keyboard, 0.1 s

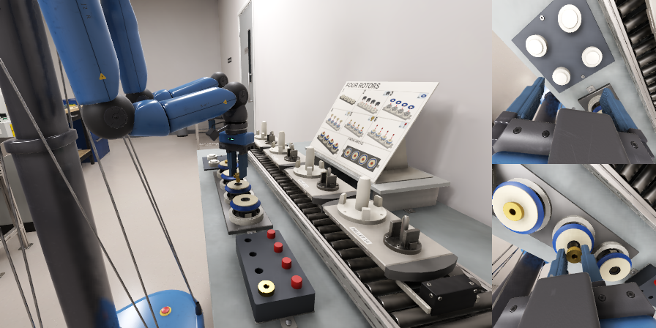R -32 268 737, 0 100 0, 83 0 -55, 26. L -110 232 1115, 0 100 0, 84 0 -55, 94. Base. Camera 322, -1 31 95, 100 3 0

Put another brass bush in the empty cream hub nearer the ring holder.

R> f2 x12
